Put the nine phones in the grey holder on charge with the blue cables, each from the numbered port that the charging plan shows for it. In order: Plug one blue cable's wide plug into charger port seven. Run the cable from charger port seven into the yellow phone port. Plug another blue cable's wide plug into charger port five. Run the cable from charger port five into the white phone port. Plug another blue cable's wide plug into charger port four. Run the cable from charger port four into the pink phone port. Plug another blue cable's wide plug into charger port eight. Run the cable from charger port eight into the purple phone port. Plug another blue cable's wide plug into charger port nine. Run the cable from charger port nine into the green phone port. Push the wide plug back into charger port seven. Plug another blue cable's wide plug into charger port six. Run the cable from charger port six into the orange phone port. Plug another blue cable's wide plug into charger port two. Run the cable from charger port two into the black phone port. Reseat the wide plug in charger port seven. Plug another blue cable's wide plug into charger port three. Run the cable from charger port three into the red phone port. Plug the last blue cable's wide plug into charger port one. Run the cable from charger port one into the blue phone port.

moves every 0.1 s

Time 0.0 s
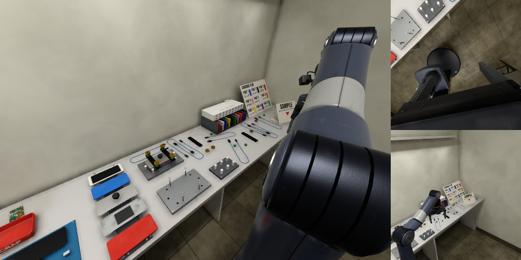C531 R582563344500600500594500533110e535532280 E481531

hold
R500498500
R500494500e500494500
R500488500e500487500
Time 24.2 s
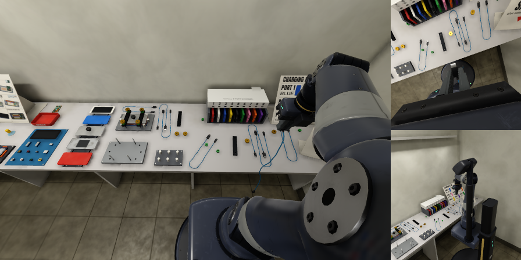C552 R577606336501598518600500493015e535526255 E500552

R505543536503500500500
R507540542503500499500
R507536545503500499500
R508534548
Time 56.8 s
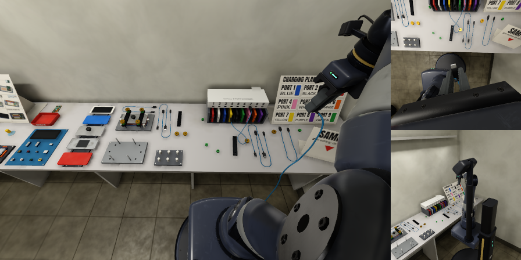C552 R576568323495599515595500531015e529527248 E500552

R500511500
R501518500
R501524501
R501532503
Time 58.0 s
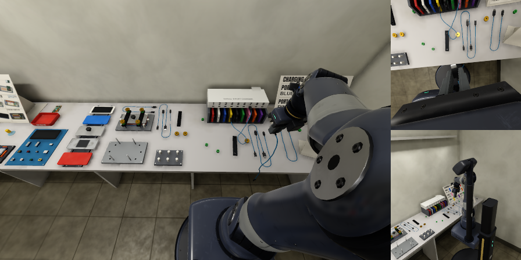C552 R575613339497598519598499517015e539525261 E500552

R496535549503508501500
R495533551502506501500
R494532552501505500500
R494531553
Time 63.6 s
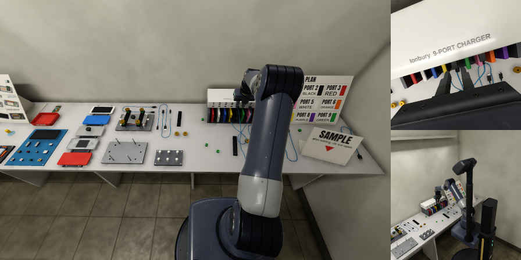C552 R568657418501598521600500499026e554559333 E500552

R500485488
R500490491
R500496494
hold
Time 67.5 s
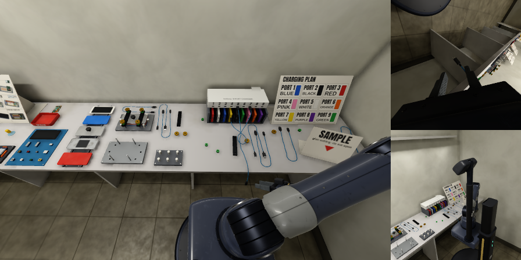C552 R583700319429559539430446454044e619581294 E500552

R498500500
hold
hold
hold
R498502501504498500484
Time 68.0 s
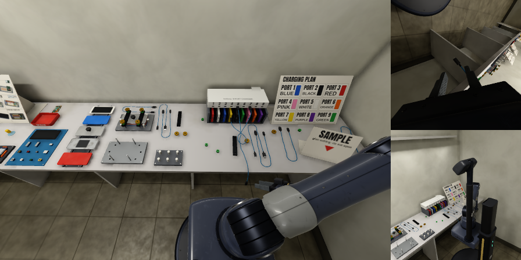C552 R583700319429559539430446454044e619581294 E500552

R495504502510496499500
R491508502517493499500
R488510502524491501500
R486511503527489503500
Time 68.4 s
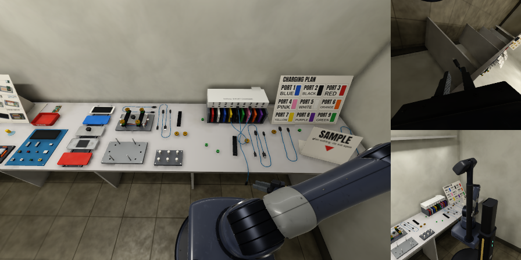C552 R580703320426551544434457439028e623590293 E500552

R487511503525488504500
R490508502519490504500
R493505501512493503500
R496502500506497502500
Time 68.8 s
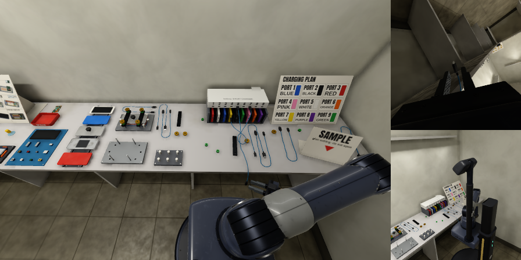C552 R575707321416531545448478418028e626604295 E500552

R499501500502499501500
hold
hold
R497500502499501499497
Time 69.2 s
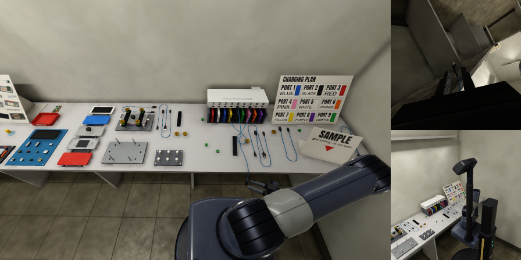C552 R575708321415529545449479417028e626606295 E500552

R493501503
R489503505499501499500
R488504506
R490503506
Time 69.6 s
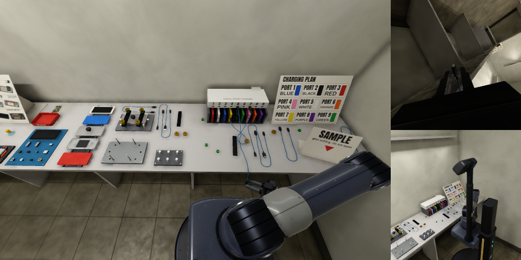C552 R571709323416531546447479418025e625606298 E500552

R493502504500500499500
R496501502
R498500500
hold
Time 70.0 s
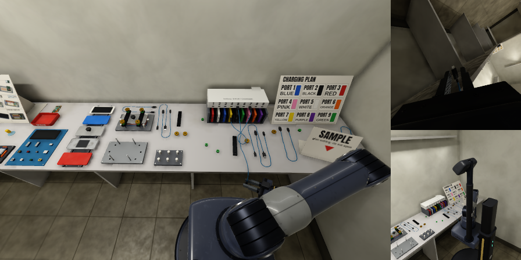C552 R569709324417531546447479418025e624606300 E500552

hold
R500500500500500500475
hold
hold
hold
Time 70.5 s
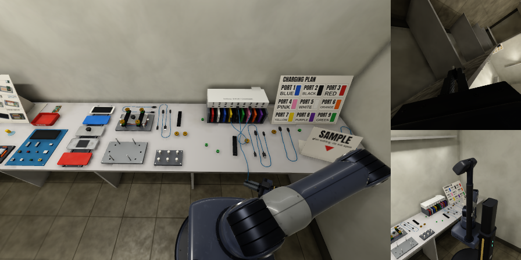C552 R569710324417531546447479418007e624607300 E500552

hold
hold
hold
hold
R499498499499503499500
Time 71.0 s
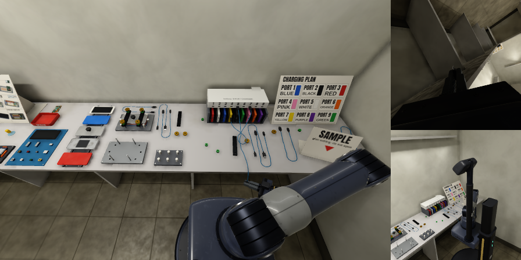C552 R569710324417531546447479418006e624607300 E500552

R499495498497507497500
R500490498493508495500
R500484498488507494500
R499477499482504493500
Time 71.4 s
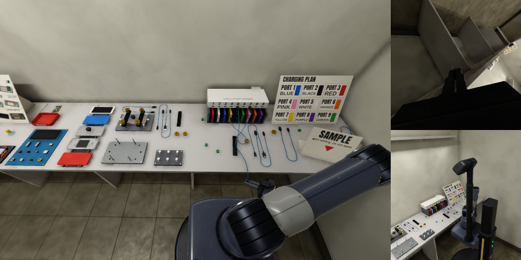C552 R569705323424542550437475426006e623597298 E500552

R499469499476501492500
R499464499473495492500
R500461501472489491500
R502461505474483489500
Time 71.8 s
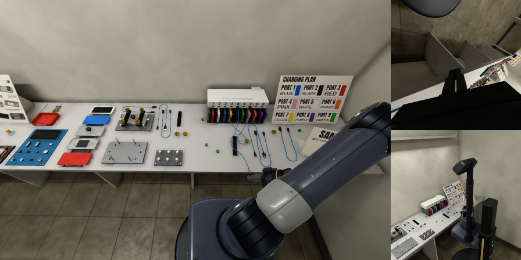C552 R569688323430569518438454436006e605567305 E500552

R504463508477479486500
R506466511483475482500
R508469515489472479500
R509473519495469477500
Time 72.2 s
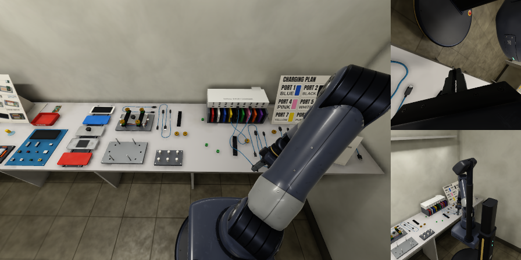C552 R572675328450585481450454427006e579548311 E500552

R510474522500467475500
R508476525504466475500
R504479527507466478500
R498482531509464483500
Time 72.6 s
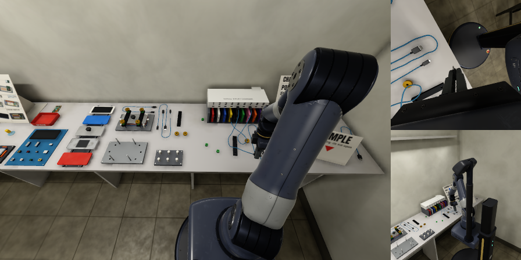C552 R575664341502596473486474405006e559539310 E500552

R493485534510463488500
R487489537511461493500
R481491540511459497500
R479493540510460500500
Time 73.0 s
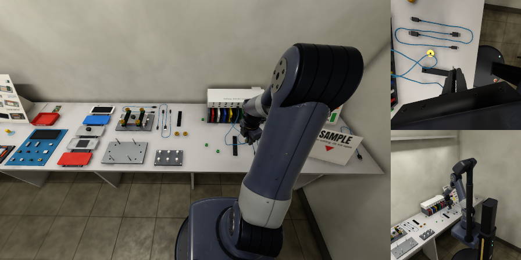C552 R570660355520598494535487407006e549536307 E500552

R478495541508460502500
R476497542506460504500
R474500543504460505500
R472504542502462504500
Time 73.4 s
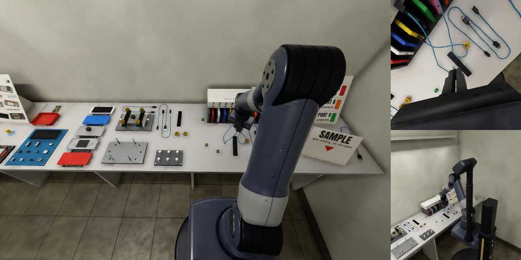C552 R557659376511598515586498450006e546538310 E500552

R472507542500465503500
R474511541499469502500
R479514536499475502500
R484514529499482501500
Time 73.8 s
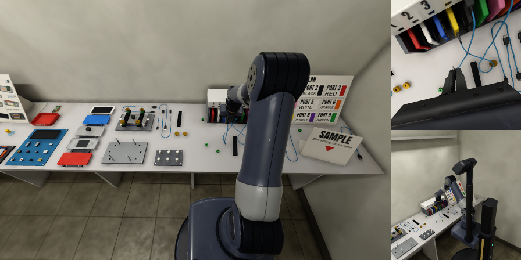C552 R547664393502599516600500491006e544546322 E500552

R490513523499489500500
R495510516500494500500
R499507509
R500503503
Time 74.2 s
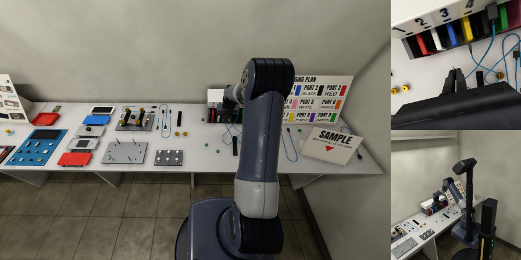C552 R544668400500599515600500499006e543552328 E500552

hold
hold
R501499499
hold
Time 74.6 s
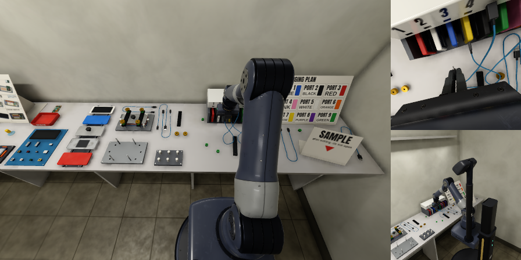C552 R544668400500599515600500499006e543552329 E500552

hold
R501499499
R501499498
hold
R501499499
hold
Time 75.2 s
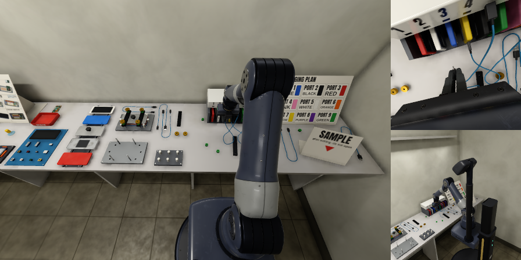C552 R545668400500599515600500499006e543552329 E500552

hold
R499503501
R497508503
R494514506499500500500
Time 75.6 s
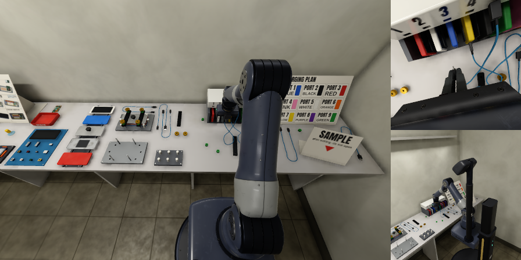C552 R544671401500599515600500499006e543554330 E500552

R491519508
R491522510500499501500
R491521511500499501500
R493515510
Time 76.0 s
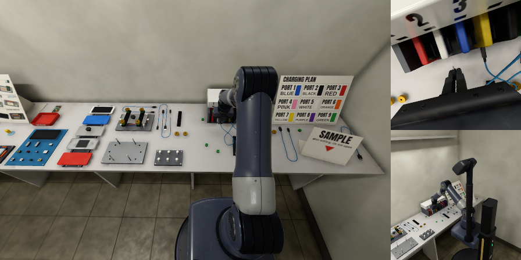C552 R540680405500599514600500500006e541561336 E500552

R496510509
R499504507
R500500506
R500499505
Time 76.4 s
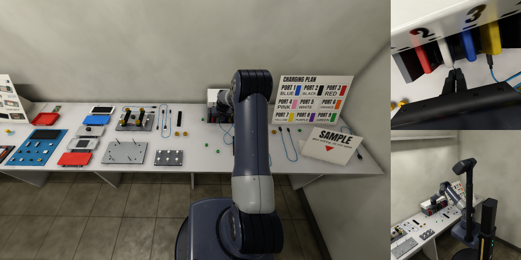C552 R539682409500599514600500500006e540565339 E500552

R500499505
R501499506
R501499506
R501499506
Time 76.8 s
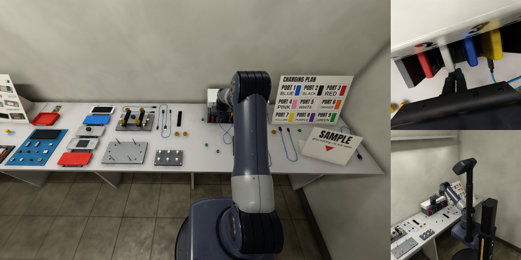C552 R539682411500599513600500500006e540567341 E500552

R501498507
R501498507
R500498506
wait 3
R501498503
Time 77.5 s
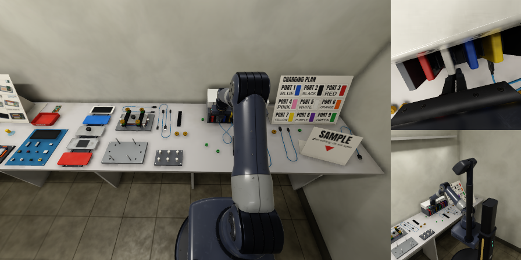C552 R539682412500599513600500500006e540568341 E500552

R501498502
R500498501
R500498500501500500512
hold
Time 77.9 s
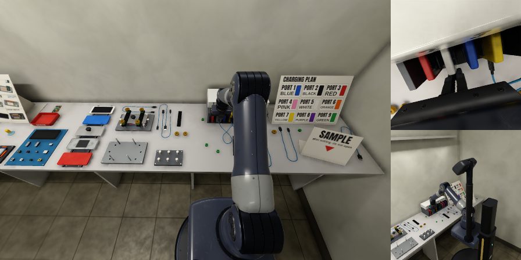C552 R539682412500599513600500500007e540567341 E500552

hold
hold
R501499498
R501495497
R501490496
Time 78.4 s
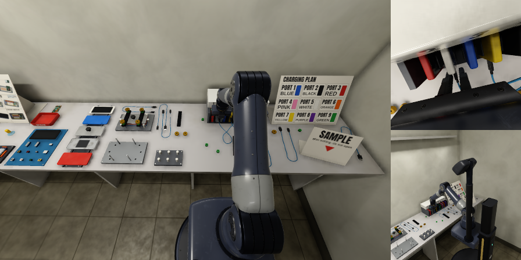C552 R539681412500599514600500500018e540566340 E500552

R500481493
R500473489
R500468487
R500469486
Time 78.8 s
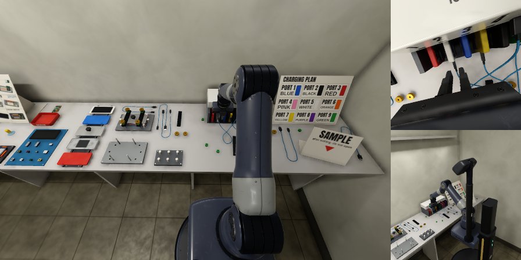C552 R539673408500599514600500500018e540558334 E500552

R500476488
R501484492
R501492496
hold
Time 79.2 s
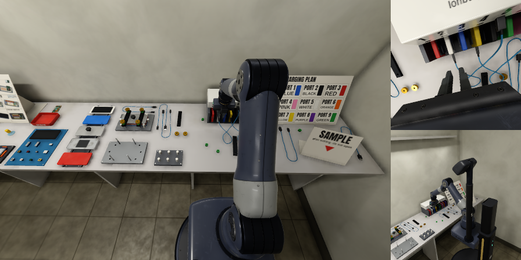C552 R539664405500599514600500500018e540553329 E500552

hold
R500492499500500500506
R501485498500502500500
R505480495500507500500
